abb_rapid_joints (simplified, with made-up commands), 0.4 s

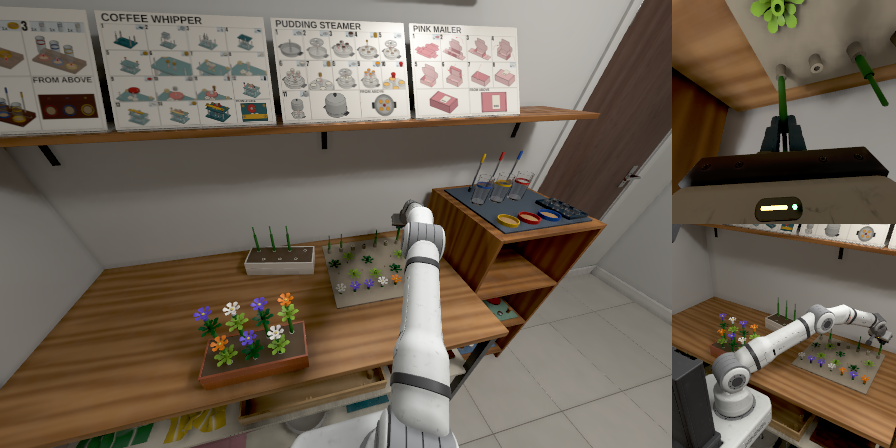R joints 28 67 45 16 31 -25, 848 -378 122, 60 -15 -79, 24 97 -1, 11. Torso joints 536. Base. Camera 10 131 765, 81 -18 -56, -21 -98 0
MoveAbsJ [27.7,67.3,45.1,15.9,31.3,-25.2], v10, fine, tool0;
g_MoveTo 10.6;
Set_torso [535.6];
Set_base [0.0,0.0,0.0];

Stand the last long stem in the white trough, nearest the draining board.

MoveAbsJ [27.6,63.6,45.8,14.5,34.2,-23.5], v150, fine, tool0;
g_MoveTo 0.0;
Set_base [0.1,0.0,0.0];
